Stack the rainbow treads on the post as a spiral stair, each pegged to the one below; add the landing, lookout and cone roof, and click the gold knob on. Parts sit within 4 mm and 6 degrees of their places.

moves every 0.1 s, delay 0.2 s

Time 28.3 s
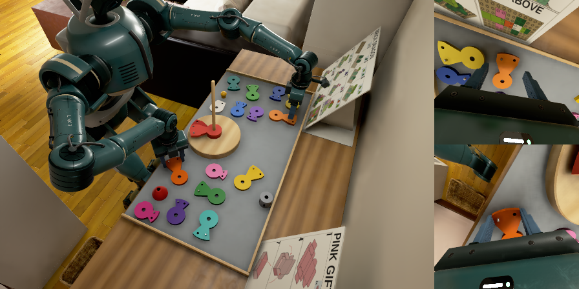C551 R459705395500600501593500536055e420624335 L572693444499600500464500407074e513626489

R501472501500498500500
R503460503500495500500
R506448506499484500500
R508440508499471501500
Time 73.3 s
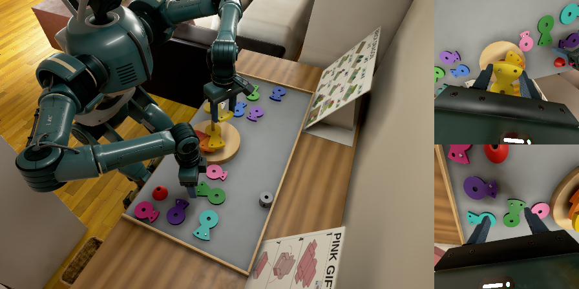C551 R481685360505600500507500600072e408620334 L503657405500600494419497442056e509604483

hold
L500500500501500500490
L500501500502501501500
L499501500503501501500
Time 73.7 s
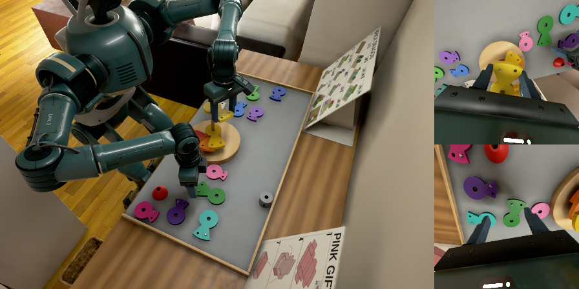C551 R481685360505600500507500600072e408620334 L503657405500600494419496442056e509603483

L499502500503501501500
L500502500504501501500
L500502500505502502500
L499502500504502502500
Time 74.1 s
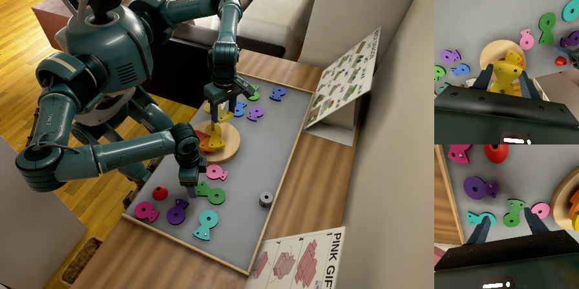C551 R481685360505600500507500600072e408620334 L502658405498600498418498443056e508603481

L499502500503501502500
L500502500503501501500
L500501500
L500500500501500500500
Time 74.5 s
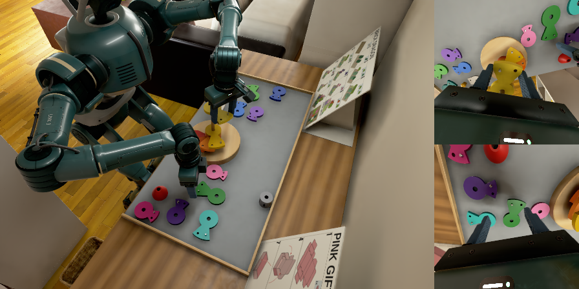C551 R481685360505600500507500600072e408620334 L502659405496600504417499445055e507604477

hold
hold
L500507500
L500516500
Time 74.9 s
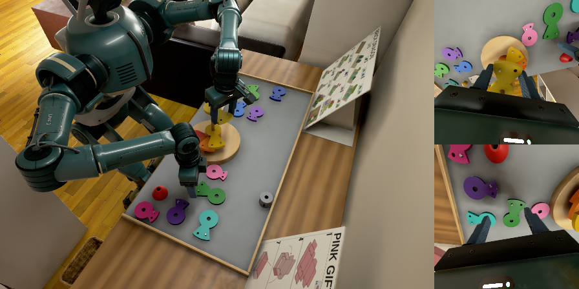C551 R481685360505600500507500600072e408620334 L502659405495600506416500445055e506605476

L500529500
L500539500
L500540500
L500535500
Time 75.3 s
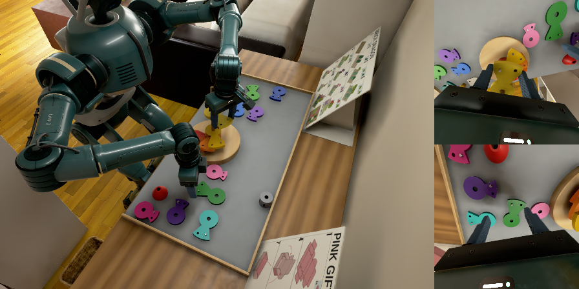C551 R481685360505600500507500600072e408620334 L502666405495600506416500445055e507608476

L500526500
L500516500
L500510500
L500508500
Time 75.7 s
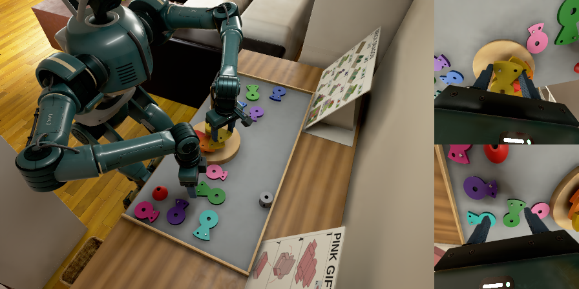C551 R481685360505600500507500600072e408620334 L502681405495600506416499445055e509615475

hold
L500501500
hold
hold
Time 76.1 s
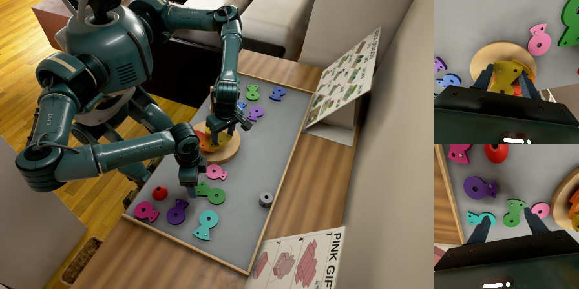C551 R481685360505600500507500600072e408620334 L502685405495600506416499445055e509617475

L500501500500500500517
hold
hold
hold
L501497498
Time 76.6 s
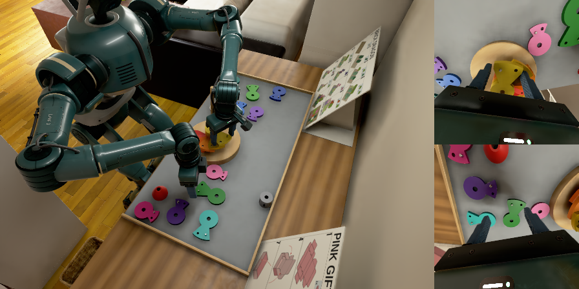C551 R481685360505600500507500600072e408620334 L502685405495600506416499445067e509617475

L503492495
R501500502 L508488496
R502502504 L514486502
R504504509 L522487514500496500500
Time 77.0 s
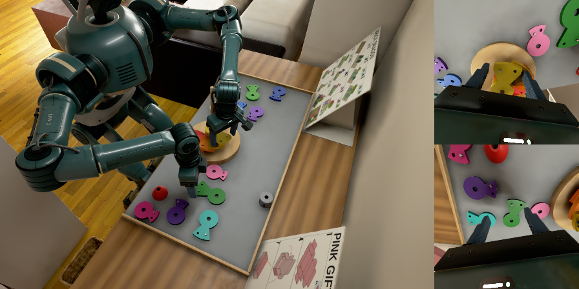C551 R481685360505600500507500600072e408620334 L503683404495600506416499445072e509617474

R506506514 L530490529500489500500
R507508515 L535495542500478500500
R506510512 L536498550500466500500e514493551
R503511507 L535501555500457501500e511493554
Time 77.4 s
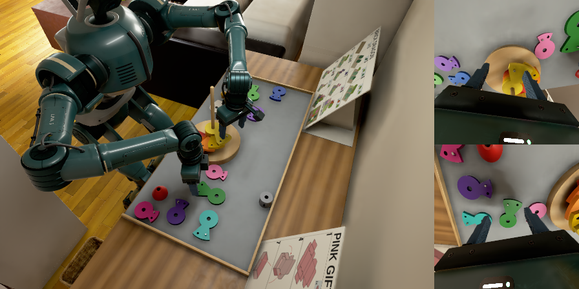C551 R483687364505600500507500600072e411620334 L512678409495600506421500439072e511614481

R501510503 L532502557500453501500
R500508501 L527504559501451501500
R500505500 L523506561501450500500
R500503500 L518508563501450500500
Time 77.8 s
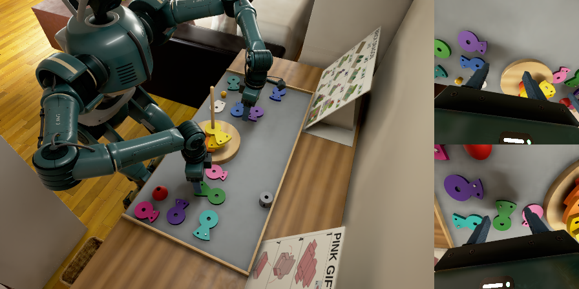C551 R484691368505600500507500600072e414622335 L528678432492600501470499405072e517612504

L513509563500450501500
L509511564500452501500e483503558
L505513565501456500500
L502513561501466500500
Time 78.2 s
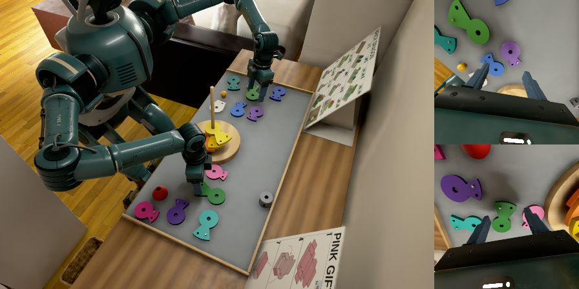C551 R484693368505600500507500600072e414623335 L536681460492600495545499411072e514613531

L502514555500478501500
L502515544500489501500
L501515529501496500500
L500512515
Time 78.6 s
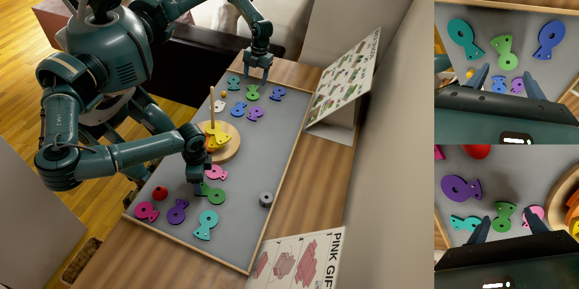C551 R484693368505600500507500600072e414623335 L538687486495599491583499445072e505617554

L500509506
L500506502e500505501
Le500505501
hold
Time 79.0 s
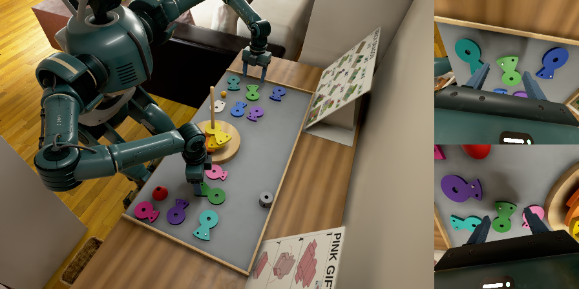C551 R484693368505600500507500600072e414623335 L539692494495600492585499448072e501620560

hold
hold
R500505500
R500512500
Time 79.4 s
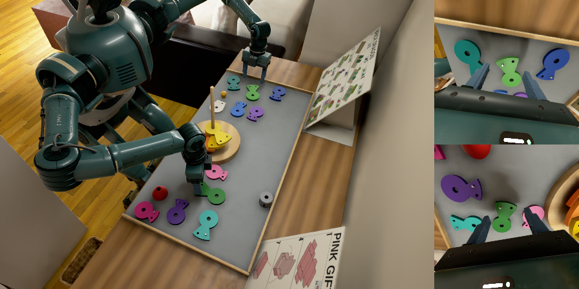C551 R484693368505600500507500600072e414623335 L539693494496600492585499448072e501622560

R500520500
R500525500
R500521500
R500514500
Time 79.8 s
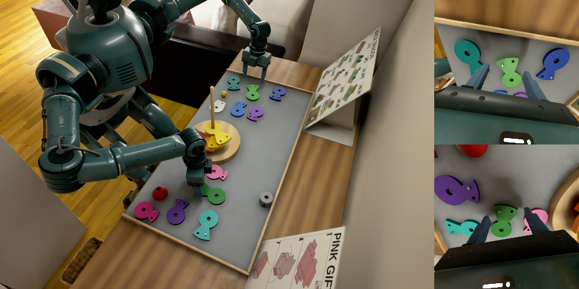C551 R484699368505600500507500600072e415625335 L539693494496600492585500448072e501622560

R500507500
hold
hold
hold
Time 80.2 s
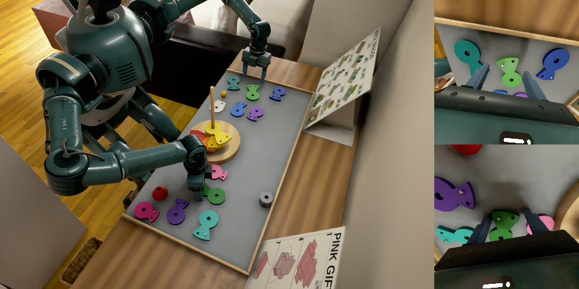C551 R484705368505600500507500600072e416628336 L539693494496600492585500448072e501622560

R500500500500500500460
R500500500500500500460
R500500500500500500460
R500500500500500500460
R500500500500500500490
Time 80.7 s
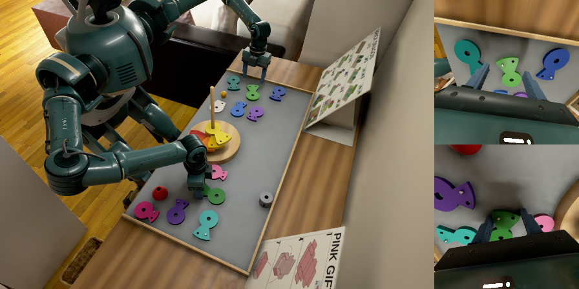C551 R484705368505600500507500600054e416628336 L539693494496600492585500448072e501622560

R500500500500500500490
R500496500500500500490
R500490500
R500479501
R501466502500502500500e497483500
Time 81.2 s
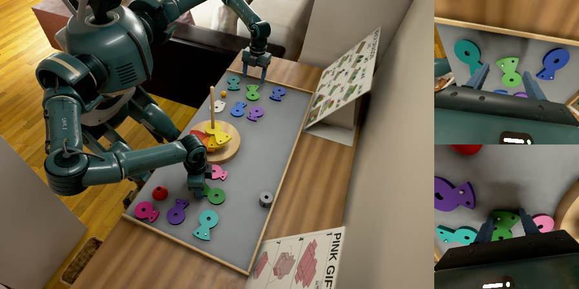C551 R484704368505600500507500600053e416628336 L539693494496600492585500448072e501622560

R502454504500512500500e499478502
R504445506500527500500e501475504
R504445507501539501500e504475506
R504450506501546501500e505475507
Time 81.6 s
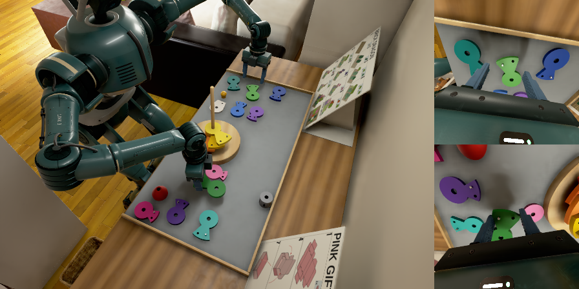C551 R485690368506600500514500599053e415621336 L539693494496600492585500448072e501622560

R504456506500549500500e506477508
R503458506500550500500e505477509
R503459506500551500500e506476511
R504459507500551500500e508476513
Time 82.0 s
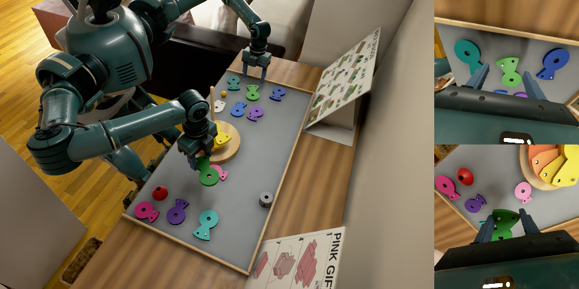C551 R487667371504600497572499569053e417610339 L539693494496600492585500448072e501622560

R505460508500551501500e509477514
R505460510500551501500e509476516
R507461513500551500500e509475519
R509463516500551500500e511476521
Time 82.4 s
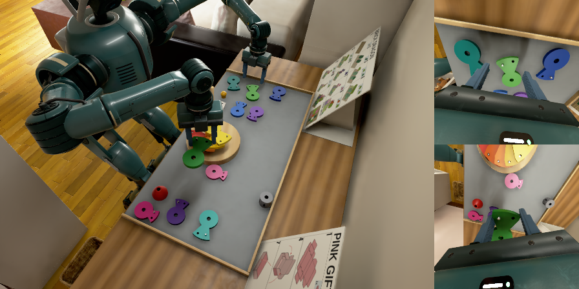C551 R488649374500600495600500499053e420600344 L539693494496600492585500448072e501622560

R511466520500551500500e513476524
R514470525500551500500e515477528
R518478532500550500500e519480532
R523487540500548500500
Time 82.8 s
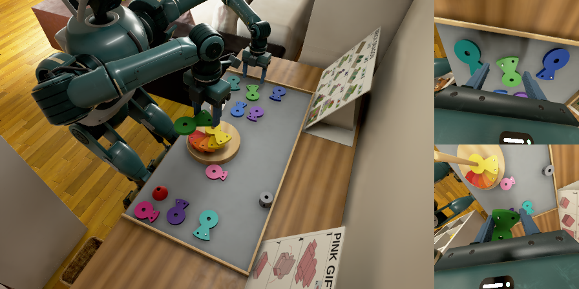C551 R492633381497600497570500429053e425589353 L539693494496600492585500448072e501622560

R525495544500540500500
R525502544500527500500
R520508535500515500500
R513513522500506500500
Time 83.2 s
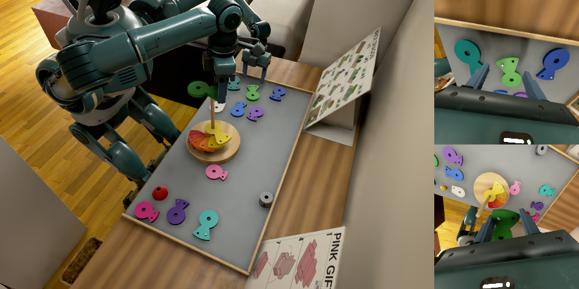C551 R502626398495600500508500400053e435582368 L539693494496600492585500448072e501622560

R506514510
R502510503
R500506500
hold
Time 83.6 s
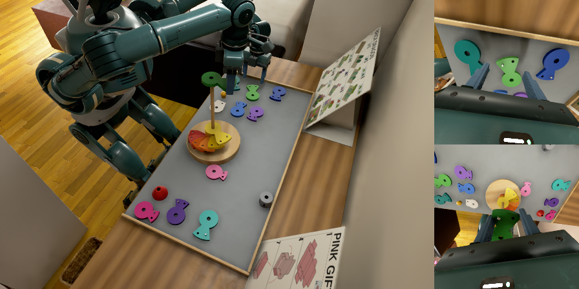C551 R508631408495600500494500400053e443584376 L539693494496600492585500448072e501622560

hold
hold
hold
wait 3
R500494500
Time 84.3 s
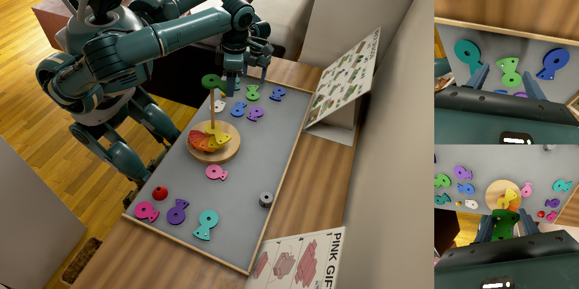C551 R508632408495600500494500400053e443584376 L539693494496600492585500448072e501622560

R501488499
R506487494
R511492488
R514507483
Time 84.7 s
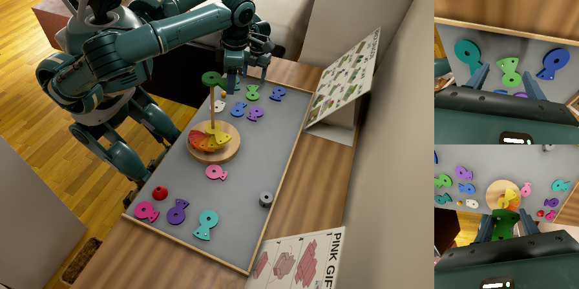C551 R509629408495600500494500400053e443584376 L539693494496600492585500448072e501622560

R516524481
R518539479500501499500
R519550478500501498500e508520490
R519556478499500498500
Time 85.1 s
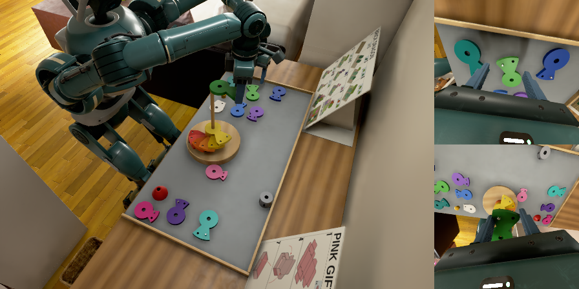C551 R515635400495600501494500400053e446588376 L539693494496600492585499448072e501622560

R518558480499499498500
R517560480500500497500
R517560480
R517559481500500498500
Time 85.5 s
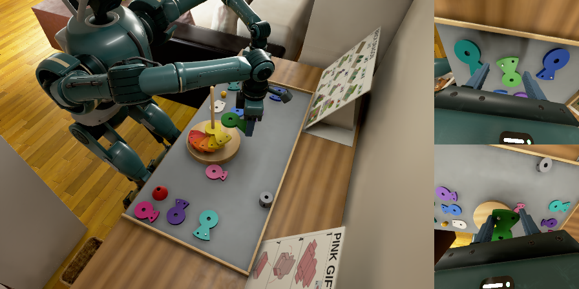C551 R523660391498600500494500400053e451599372 L539693494496600492585500448072e501622560

R516558482499500498500
R513554484
R510547487
R507535493
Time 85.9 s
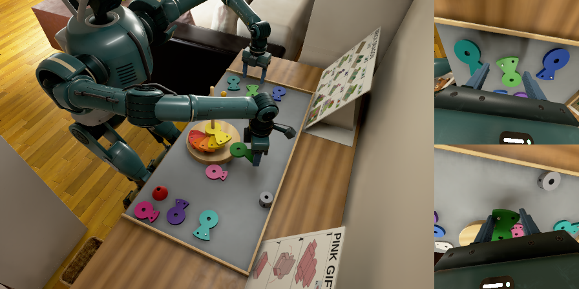C551 R530685382500600500494500400053e456614371 L539693494496600492585499448072e501622560

R504524497
R501514499
R500507500
hold
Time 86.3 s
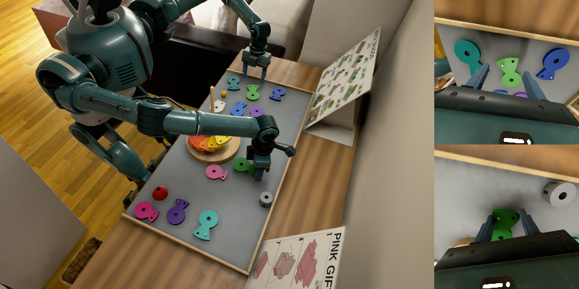C551 R532700380501600500494500400053e459626373 L539693494496600492585500448072e501622560

R500500500
R500500500
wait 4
R500503500
R500507500
R500509500
